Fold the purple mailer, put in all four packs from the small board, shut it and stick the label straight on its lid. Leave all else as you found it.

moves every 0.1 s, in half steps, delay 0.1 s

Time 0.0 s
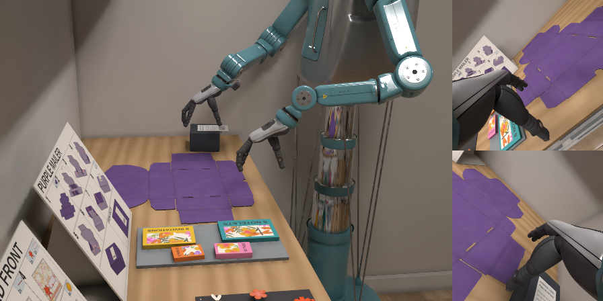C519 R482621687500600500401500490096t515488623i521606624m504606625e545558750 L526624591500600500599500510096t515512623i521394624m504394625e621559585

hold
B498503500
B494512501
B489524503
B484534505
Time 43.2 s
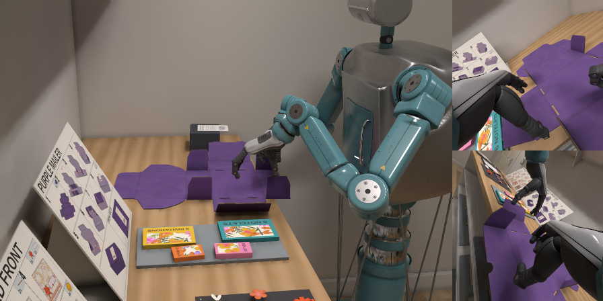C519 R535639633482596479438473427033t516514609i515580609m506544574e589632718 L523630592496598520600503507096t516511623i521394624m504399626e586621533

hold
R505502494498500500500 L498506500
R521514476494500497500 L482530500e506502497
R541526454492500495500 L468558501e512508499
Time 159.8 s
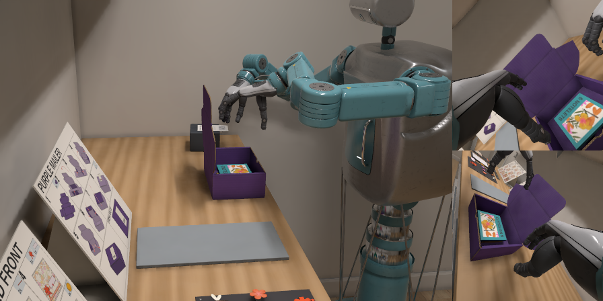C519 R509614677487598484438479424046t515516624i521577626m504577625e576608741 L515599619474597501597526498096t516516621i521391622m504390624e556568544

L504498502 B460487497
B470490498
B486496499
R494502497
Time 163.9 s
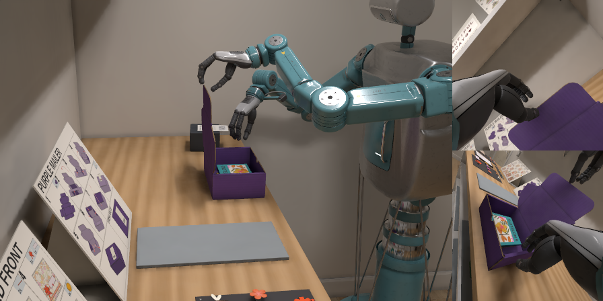C519 R515626665487598484437479425027t515525624i521568625m504568625e583616734 L488575629444582492581557511026t515474625i521433625m504433625e568580577

hold
hold
R500516500 L500518500e501500490
R500530500502500500500 L502536500e500502482
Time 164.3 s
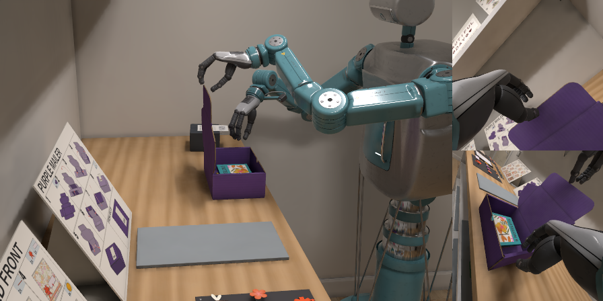C519 R515626665487598484437479425027t515525624i521568625m504568625e583616734 L488575629443582492581557511026t515474625i521433625m504433625e568581577

R500536500 L504544500e500502480
R500532500 L502540500e500500482
R502520500 L502524502e501500490
hold
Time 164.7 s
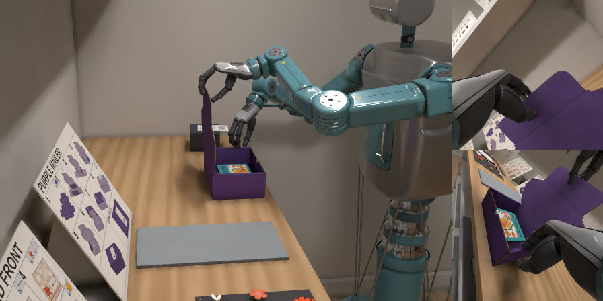C519 R515633665486598484437479425027t515525624i521568625m504568625e586618734 L489583629443582492581558511026t515474625i521433625m504433625e568581573

hold
Rm500500501
Lt500495500i500503500m500502500
Lt500493500i500505500m500504500
Li500505500m500504500
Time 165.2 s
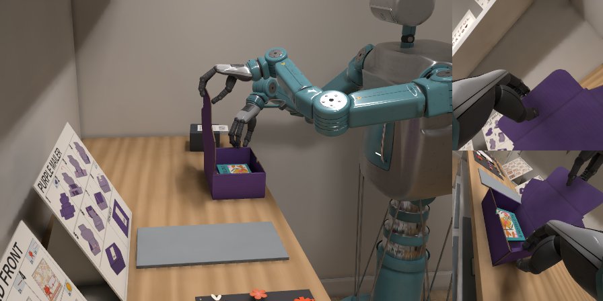C519 R515633665486598484437479425028t515525624i521568625m504568625e586618734 L489584629443582492581557511023t515472625i521434625m504434625e568581573

Lt500494500i500505500m500504500
Lt500494500i500505500m500505500
Lt500495500i500505500
Lt500494500i500506500m500505500
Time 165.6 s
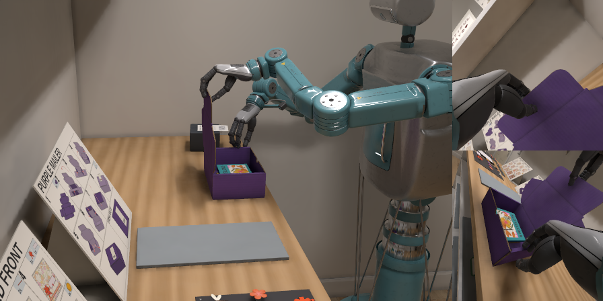C519 R515633665486598484437479425028t515525624i521568625m504568625e586618734 L489584629443582492581557511010t515465625i521440626m504439625e568581573

Lt500494500i500506500m500505500
Rm500501501 Lt500499499i500501499m500505500
Li500500499m500505500
Lt500495499i500504499m500500499
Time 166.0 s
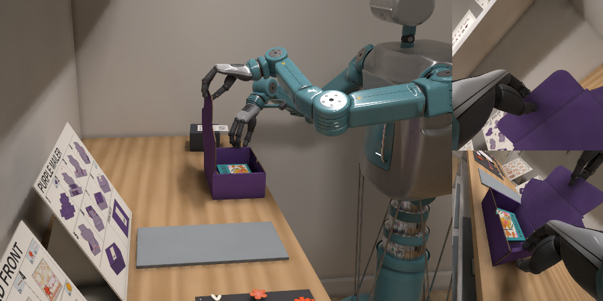C519 R515633665486598484437479425028t515525624i521568625m504568625e586618734 L489584629443582492581557511005t515463625i521442626m504444626e568581573

Lt501483495i499511497m500503498
Lt503472489i498519493m500506496
Lt505465483i498523490m500510495
Lm501510495
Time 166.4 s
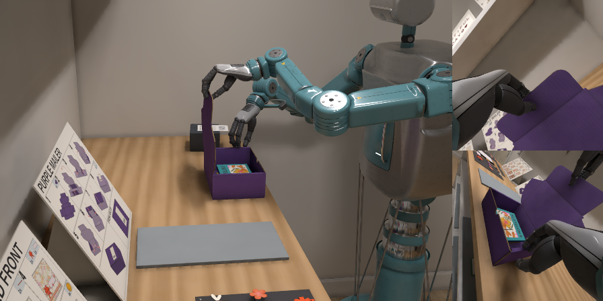C519 R515633665486598484437479425028t515525624i521568625m504569625e586618734 L489584629443582492581557511000t514460625i520445625m504445625e568581573

hold
hold
hold
L508506501499500516500
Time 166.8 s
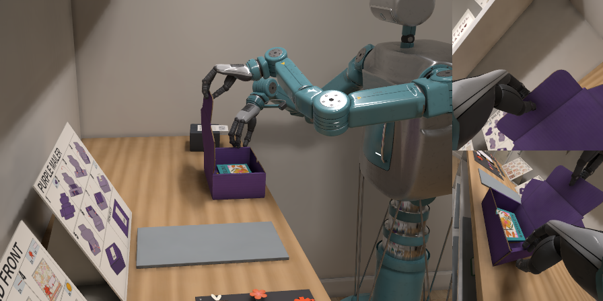C519 R515633665486598484437479425028t515525624i521568625m504569625e586618734 L489584629444582492582557512000t515460625i520446625m505446625e568581573

L520514502497500530500
L528520503495500536500
L528524503495500536500
Rm500500501 L528528503495500530500
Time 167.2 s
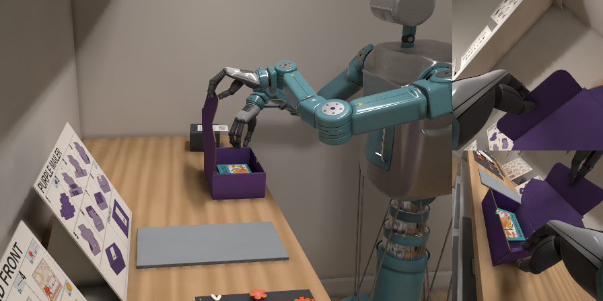C519 R515633665486598484437479425028t515525624i521568625m504569625e586618734 L493585630428569490568573510000t515459624i520446625m505446625e570586570

L528532503496500526500e509528487
L526538502496500520500
L520542502497500514500t504471485i499522489m499511494
L516546501
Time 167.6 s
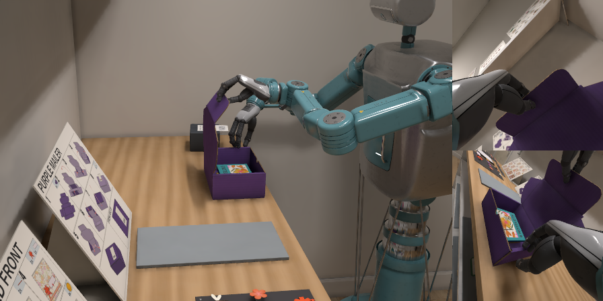C519 R515632665486598484437479425028t515525624i521568625m504569625e586619734 L499588630417554489553584508000t515457624i520445626m505444625e572592567

L510548501
L502536500
Lt504470485i499520490m502509497
hold
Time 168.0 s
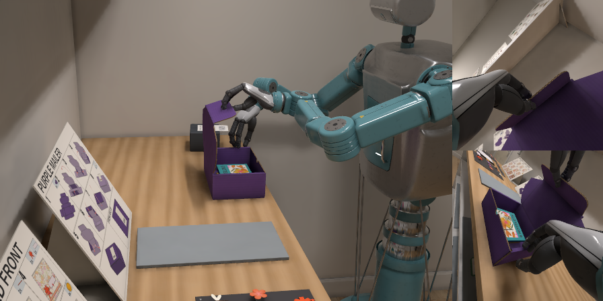C519 R515632665486598484437479425028t515525624i521568625m504569626e586619734 L502593631415552489551586508000t515459624i520447625m503446624e573596567

hold
hold
L498518500501500494500t503476489i499515493m500507497
L502522500501500492500t501492497i500505498m500502499
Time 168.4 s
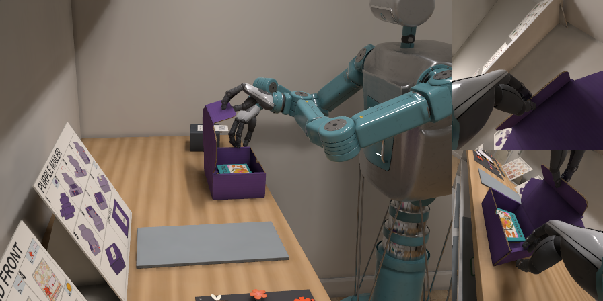C519 R515632665486598484437479425028t515525624i521568625m504569626e586619734 L502593631415552488551586508000t515459624i520447625m505446624e573596567

L502524500501500490500t500501500i501500500m500499500
L502524498501500488500i501499500
L502522500501500490500t500502500i500499500m500499500
L502518500501500490500t500501499i500499499m500499499
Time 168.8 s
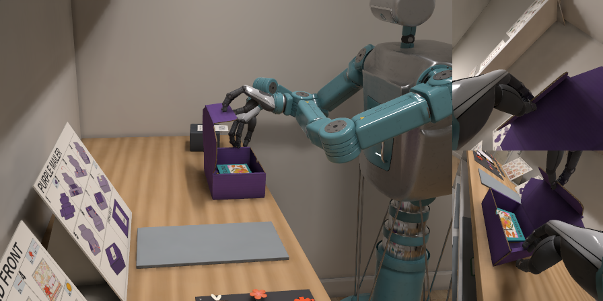C519 R515632665486598484437479425028t515525624i521568625m504568626e586619734 L503596631417555489555583508004t515462625i520443626m505442625e574597567

L502518500501500490500t500506499i500496499m500496499
Rm501500500 L502518500501500492500t500512499i500490499m500490499
L502518500501498492500t500518499i501484499m500484500
L506516501501498492500t500512500i501484499m499484500
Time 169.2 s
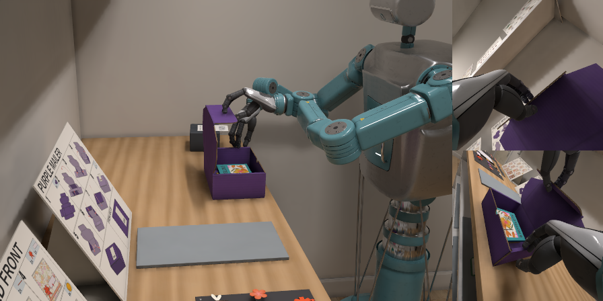C519 R515632665486598484437479425028t515525624i521568625m504569625e586619734 L504598631420559489558581509020t515469624i520435625m505434624e574598567

L514524503501500490500t500506500i501489499m499488500e502502500
L522532506501500490500i501495500
L516538505
Rm500500501 L506544505t500499501i500503501m500503501
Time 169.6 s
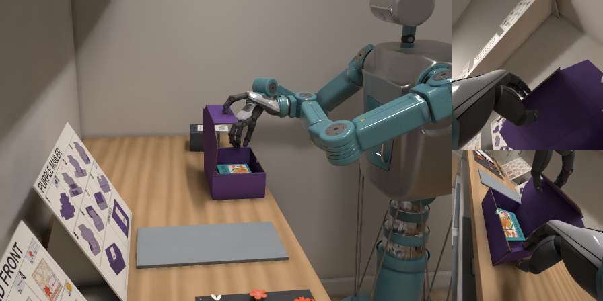C519 R515633665486598484437479425028t515525624i521568625m505569625e586618734 L508602632423563489562578510045t515479624i521419624m504418624e575599567

L494542501i500506501m500505501
L490538501500502496500i500507500m501508500
L492526501i500507500m501510500
Rm499500500 L496508498i500506500m501509500
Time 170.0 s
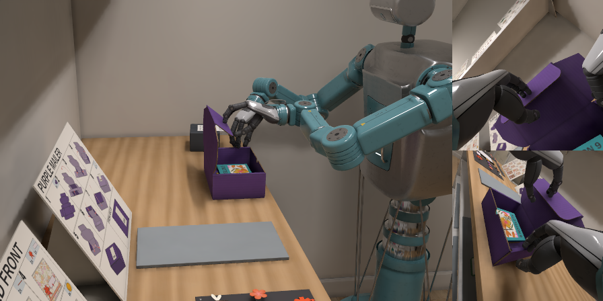C519 R515633665486598484437479425028t515525624i521568625m504569625e586618734 L507609632423563490563577509041t515478625i522424625m504420625e576603568

L502468500m500508500e490480499
L502430500m500506499e482464500
Rm500500501 L486416499m500504499e480458502
L468426495e482460504
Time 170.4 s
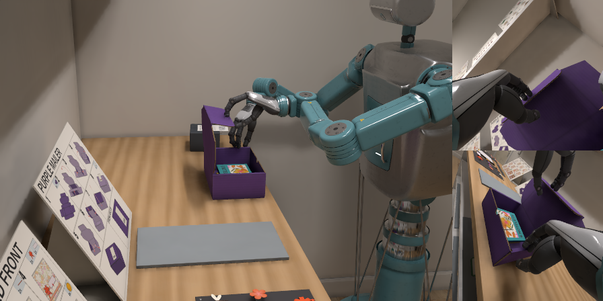C519 R515633665486598484437479425028t515525624i521568625m504568625e586619734 L507600632424564490563577509034t515478625i521429625m504429625e575599568

L474456496m500499500
L490484499
Lm500499501
hold
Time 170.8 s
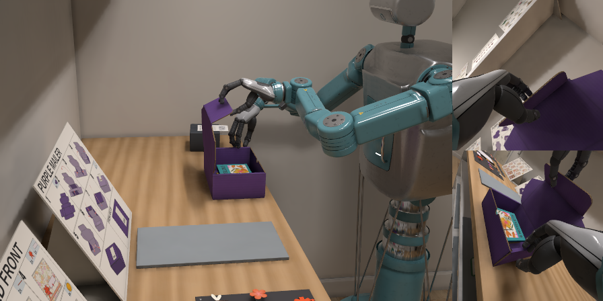C519 R515633665486598484437479425028t515525624i521568625m504568625e586619734 L503592631424564490564577509034t515477625i521429625m504429625e572594568

hold
R499488512 L516496479509506491500t500497499i500502500m500502500
R496470524 L532490457518514482500t501495499i500501500m500501500
R496454526 L539484443522518478500t501489498i499505499m500503499
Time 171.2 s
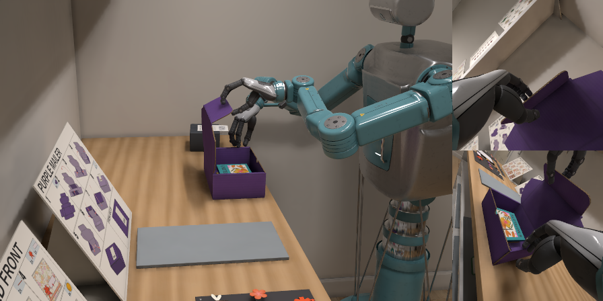C519 R515631667487598484437479425028t515525624i521568625m504569626e586618734 L505591629427568495567573510032t515476624i521429625m504429625e573594566

R496454526500502500500 L539484445524518478500t500499500i499500500m500501500e525502420
R490456525494508495500m500500499 L531490447524514478500t500494499i500505499m500503499e527500426
R484458523489514491500 L519496446524510478500t500505501i500500501m500501501e528504436
R478466516485520489500 L505500450524504482500e524508452
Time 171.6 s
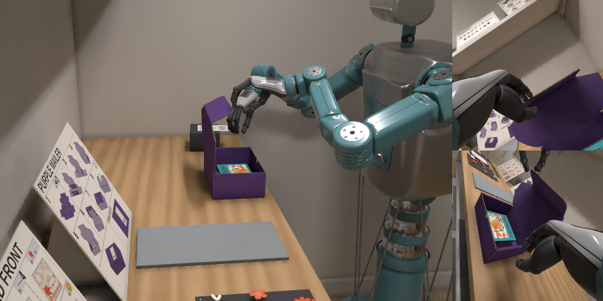C519 R513621672488598482434479428028t515525624i521568625m504568625e584614737 L513589618439578516579559513023t515470624i521433625m504432625e578595549

R475472512481524488500 L492504455521498486500e521506466
R475474512479528486500 L488508459519496486500
R475474512479528486500 L488508461519496486500
R473476510479526486500 L488510459519494488500
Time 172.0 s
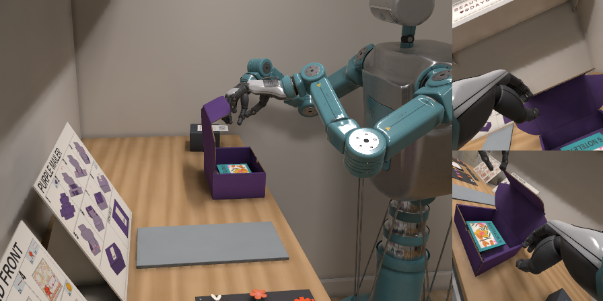C519 R508614675493595470420477445028t515525624i521568625m504568625e582613736 L512590609448581529585547522027t515475624i521432626m504432626e583596540

R473476508481526486500 L488508459519494488500
R475474510481528486500 L488508459519496488500
R477474510479528486500 L488508459521496488500
R475476510479528486500 L488508459521496488500
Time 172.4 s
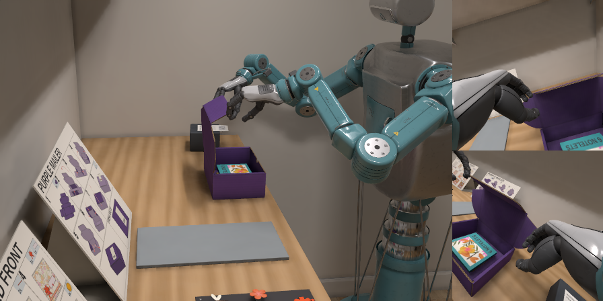C519 R503609676496590457408479466028t515525624i521568625m504568625e579612734 L510591600455580539588535531028t515475624i521432626m504432626e587598535

R475476510479526488500 L488510459519496486500
R477476510481526488500 L488508459519496486500e518496478
R477476510481528486500 L490508459519496488500e518496478
R475474510479528486500 L490508459519496488500
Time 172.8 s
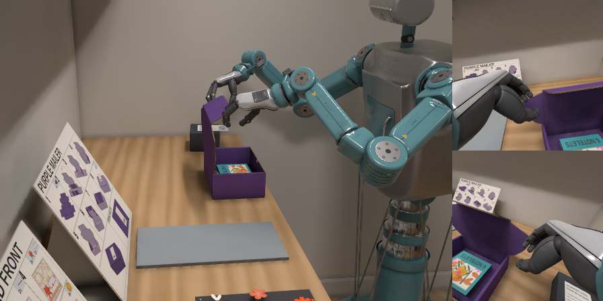C519 R498603678494583445402485487028t515525624i521568625m504568625e577612732 L508593592461578550590520538028t515475624i521432626m504432626e591598531

R475476510479526486500 L488510459519496488500
R477478510479526486500 L488508459519496488500
R473480506481526488500 L483512462519496488500
R451496491487520491500 L456522476513496489500
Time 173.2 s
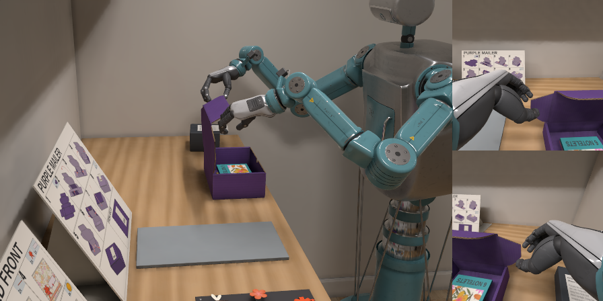C519 R492598680491574434401495509028t515525624i521568625m504568625e574610729 L505595583467573560590506543028t515475624i521432626m504432626e594598527

R434514478493512493500 L433530490509498495500
R451516481496506498500 L450522499
R483508492 L482508500
R500500500
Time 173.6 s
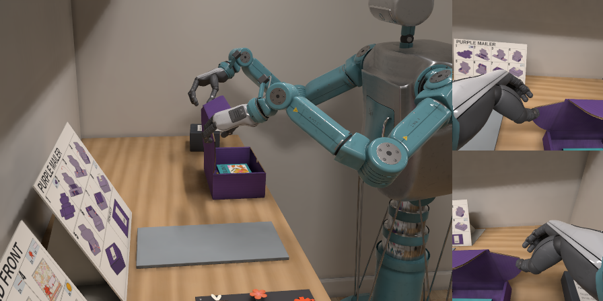C519 R482599676488571431401500517028t515525624i521568625m504568625e569608723 L495599581469571564590500544028t515475624i521432626m504432626e591599531

L502500500
R498504498 L498504502
R499516484500500498500 L497516514500500498500
R503530470 L493528530
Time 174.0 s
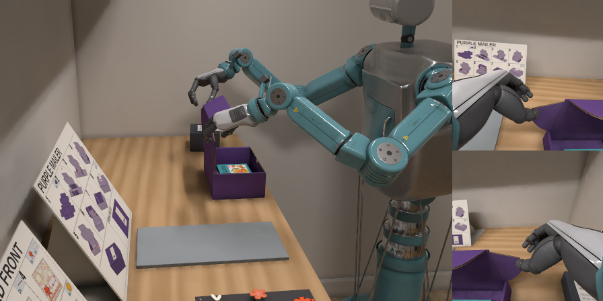C519 R482600676488571431401500517028t515525624i521568625m504568625e569608722 L495600582469571563590500544028t515475624i521432626m504432626e591599531

R501538464500500498500 L491536535500498496500
R499534464500500498500 L491536533
R500522478500500498500 L496522522
R501508492
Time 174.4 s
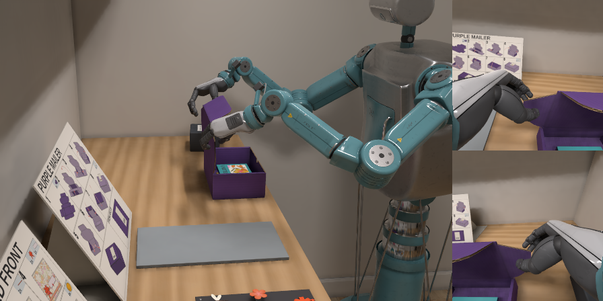C519 R482607669490571431401502517028t515525624i521568625m504568625e570612719 L494607589470571563589498545028t515475624i521432626m504432626e589602536

hold
L500500500
Rt500503500i500497500m500498500 Lt500497500i500504500m500504500
Rt500505500i500495500m500496500 Lt500495500i500506500m500506500
Rm500496500 Lt500495500i500506500m500506500
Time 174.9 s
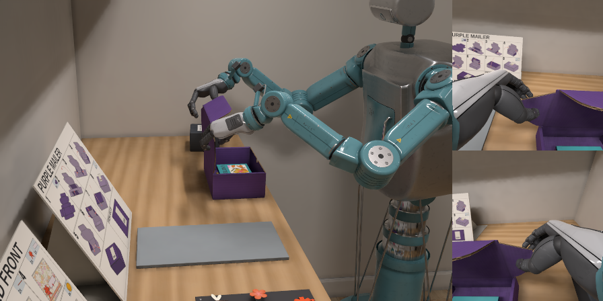C519 R482607668490571431401502517026t515526624i521567625m504568625e570612718 L494607589470571563589498545025t515474624i521434626m504434626e589602536

Rt500504500i500495500m500496500 Lt500495500i500506500m500506499
Rt500504500i500495500m500496500 Lt500496500i500506500m500506499
Rt500504500i500495500m500496500 Lt500496500i500506500m500506500
Rt500504500i500495500m500496500 Lt500496500i500507500m500505500
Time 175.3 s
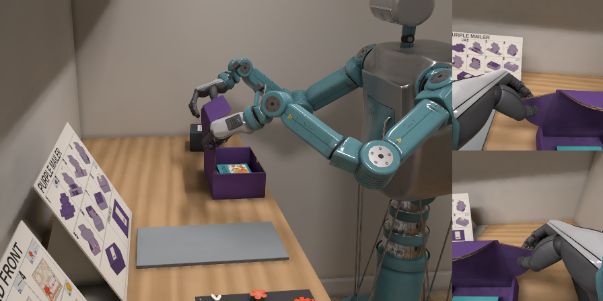C519 R482607668490571431401502517015t515532624i521561625m504562625e570612718 L494607589470571563589498545011t516468624i521441626m504441625e589602536

Rt500504500i500495500m500496500 Lt499496500i500507500m500505500
Rt500504500i500495500m500496500 Lt499495500m500506500
Rt500504500i500494500m500495500 Lt500495500i500504499
Rt500505500i500495500m500495500 Lt501495499i500506498m500502499
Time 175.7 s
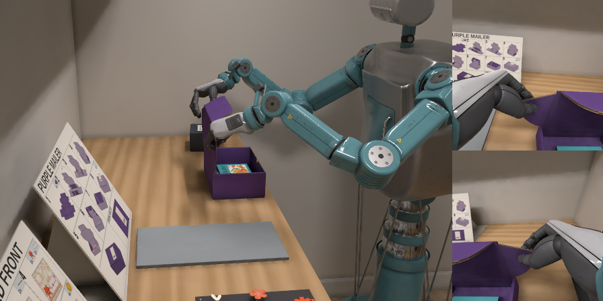C519 R482607668489571431401502517005t515536624i521555626m504558625e570612718 L494607589470571563589498545002t515464625i521448626m504446626e589602536

Rt500501500m500495500 Lt502483493i499513495m500506496
Rt500506498i499496498m500498499 Lt503472487i498519491m500509494
Rt502518493i499489495m501495497 Lt504469484i498521489m501511493
Rt503530486i498483491m501492495 Lt504469485i497521489m501512494
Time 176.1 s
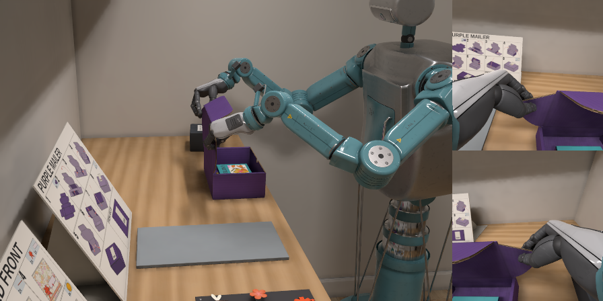C519 R482607668489571431401502517001t515537625i521551625m504555626e570612718 L494607589470571563589498545000t515462624i521451625m504447625e589602536

Rt504531484i498481490m501491494 Lt505469485
Rt504530485i497481490m500490495
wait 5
R502500500500504500500 L502500500500498500500
R514500501500516502500 L516500503500484502500
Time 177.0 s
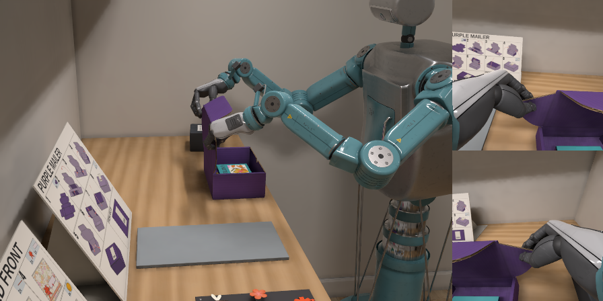C519 R482607668489571431402502517000t515540624i522550625m504555625e570612718 L494607589470571563589498545000t515462624i522451625m504447625e589602536

R528500501500528504500 L527502509500472504500
R530500499500532502500 L529500511500470502500e505516507
R522500496500528500500 L521500510500472500500
R519500494500526500500t506529486m501489494 L515500511500474500500
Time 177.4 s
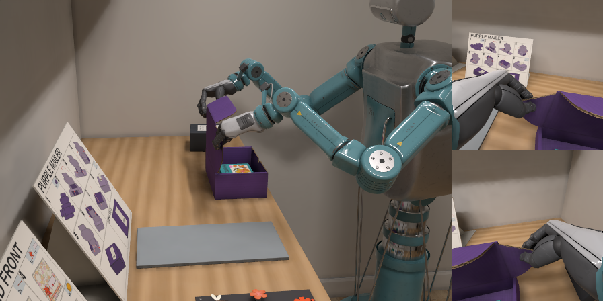C519 R487607669475571434407500536000t514540624i522550625m504555625e574617718 L498607590457571556580500561000t514462624i522451625m504447626e591606537

R519500492500524500500 L515500513500474500500
R521500488498522500500 L516500518500476500500
R520500484498522500500 L516500520500478500500
R520500482500520500500 L514500523500480500500
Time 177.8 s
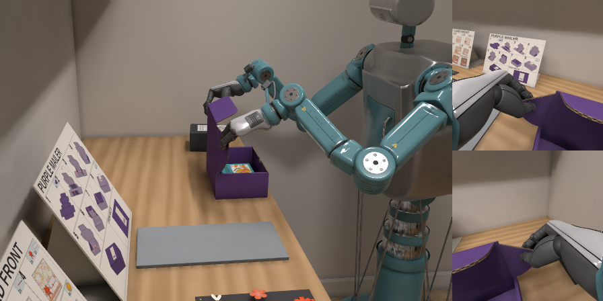C519 R490607668463571440415500553000t514540623i522550625m504555625e576621715 L501607591447571547566500575000t514461624i522451625m504447626e590608541

R522502478500520500500 L516502528500480500500
R527502468500522500500 L519502538500478500500
R530502463500522500500t505528486i497479489 L518502544500478500500
R521502472500514500500 L511502535500486500500t505470485i497524488m501509495
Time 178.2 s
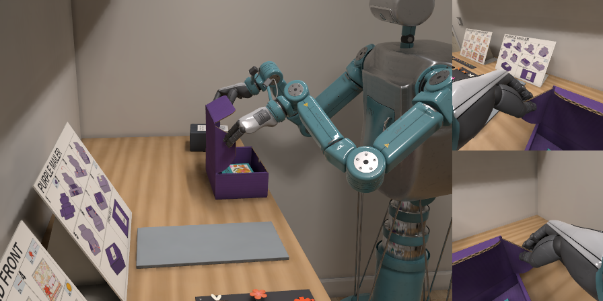C519 R494607665452570447425499567000t517540624i522552626m504552623e578624709 L505607596439571537552501585000t516461624i522449626m504450624e587610548

Ri497477488m500494497 L504502518
R501502490 L501502510500502500500i497525487m500506496
hold
hold
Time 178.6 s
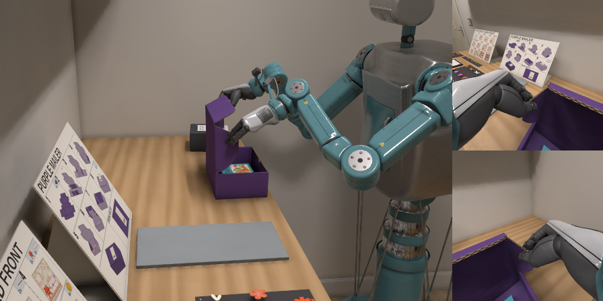C519 R496607663449570450429499570000t517540624i521553626m504551623e578625705 L505607598437570534548501588000t517462624i521449626m504452623e585611553

R512502481500504500500t502527487i498479490m501496498 L508504525500496498500t502471486i498522489m501504498
R523502468500510500500t502523490i498482492m501498499 L516504542500488498500t501475489i498520491m501502499e484498541
R524504462498510502500t501521491i499483493m501499500e498502478 L514504547500488502500t500477490i498519491m501501499e484498543
R518506461498506504500t499519492i497483493m500501501e501502488 L508506545499492506500t499480492i498519492m501501500e493502535
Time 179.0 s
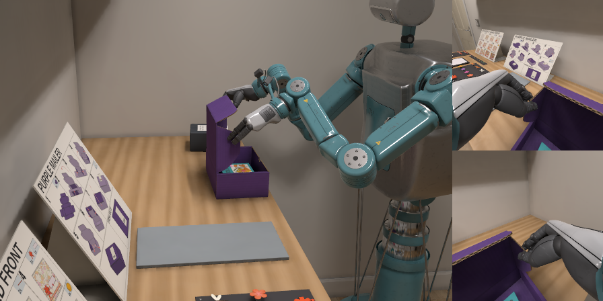C519 R499607661445570453434499575000t519540624i524554626m504550623e578625703 L507607602434570529541501591000t518462624i521447626m504451624e584611557

R523514468499498512500t495517493i494483493m500499500 L516516540499500512500t497482493i498519492
R534524475498494520500t493516494m500500499 L529524533498506520500t495483494m500501500
R543536488496494526500t496514494i500482493m500497498 L538534526496508526500t494484494i497520492m500501500
R543542490493492528500t495514495m500498499 L538542524495508528500m500500499
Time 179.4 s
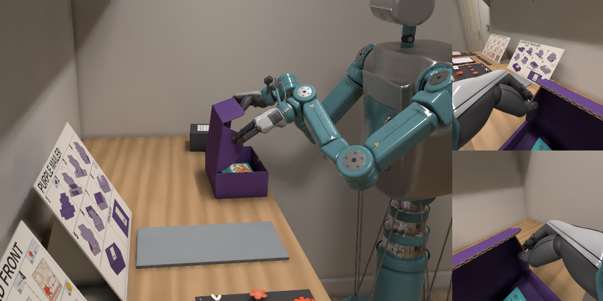C519 R504610658435562456439492579000t520539624i522558627m504551623e583628703 L512610606425562523535508593000t520462624i522444627m504450624e585614561

R539548490495490528500m500499500 L536548521497508528500t494485494i496520492m500502498
R537554491495492528500t494513495 L534548521495508530500e540530478
R533560495495492528500 L531554515493508530500e538524475
R526560496495492528500 L528560507493508528500
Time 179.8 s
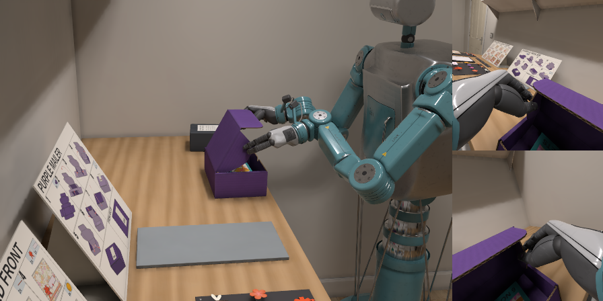C519 R512618660423544454441481579001t517539624i520559627m504551623e601636712 L519618608413544522533519593000t518462624i519445627m504450623e594621557

R520560498495492528500e561506534 L522560502496506526500t496486495i502518493m500503499e547532486
R516556499498494524500e546502524 L516556501496506524500e549532496
R510538497499494514500e527500513 L508540503497504514500e532520499
hold
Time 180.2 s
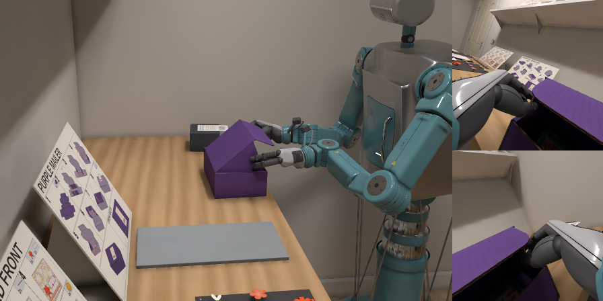C519 R515627661417527452445471579001t516539624i520558627m504551623e614638718 L524628606406527522529528591000t519463625i525446627m504452623e604627554

hold
hold
R497504494503494494500t499507498i500490497m500499500 L497500508498506496500t497492497i496509497
R494500497t500499500i500499500m500499500 L495496510497506494500t499500500i499500500
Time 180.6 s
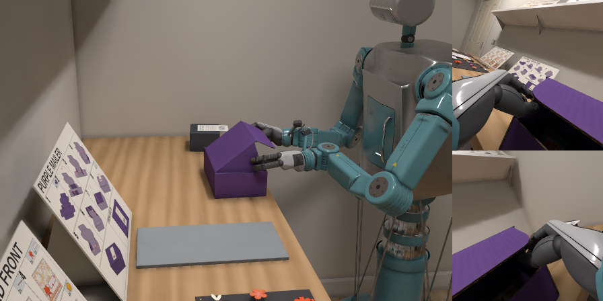C519 R516628661417526451445471579001t516539624i520558627m504551623e616638718 L524628606406526521529528592000t520463625i526446627m504453623e605628554

R494498501503494494500i500501500m500501500 L493494509t500501500i500499500m500499500
R492498503505494492500t500499500i500502500m500502500 L491494507499504494500t500502500i501499500m500498500
R489496505505494492500t499498500i500502500m500503500 L491494507499504494500t500502500i501498500m500497500
R495492510503496492500t499497500i499502499m500504500 L498492504499504492500t499502499i501499499m500496500
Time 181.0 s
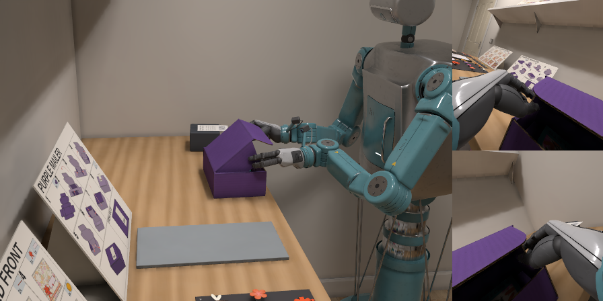C519 R514627662419530449442472576005t516537625i520562628m504552624e614637720 L523627607407530523531527591003t520465625i526442627m504452623e604628554

R516480528505494488500t499493500i500509499m500509501 L523480488497506486500t498508499i500493497m500489501
R530466547508490483500t499495500i500507498m500509501 L547466470496510480500t497506500i498490498m500488502
R508450549506490474500i501502498e461456571 L538450461494514475500t496503500i496493498m500490502e503474440
R468436539505494468500i501497499e416452544 L514436461492516475500t497499500i496499500m500495502e483460444
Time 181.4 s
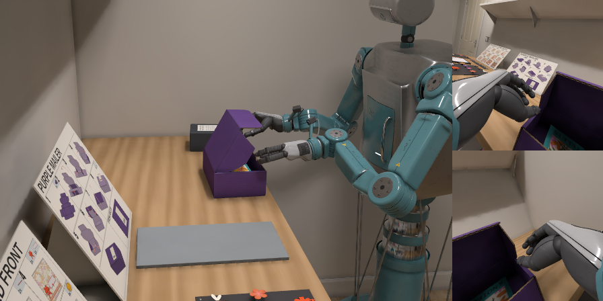C519 R518622669426540446435476572019t515531625i520568626m504561625e613633729 L530622604413541527539525589019t518472624i525434625m504441624e605627549

R442424519501494466500i501496500e388452512 L500422478488522479500i497503500e470452457
R436414498499490468500i500497500 L502412498484528482500m500499501e461450470
R437412488499488470500i500498500 L503410510481530486500i499502500e453448482
R439422482499484470500 L500420520483528490500e452448494
